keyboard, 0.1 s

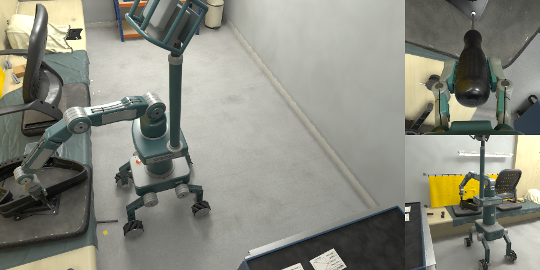R -718 1297 651, 0 100 1, 79 -1 62, 31. Base. Camera 1569, 7 75 65, 100 -9 0

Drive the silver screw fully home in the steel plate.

> q12 x31
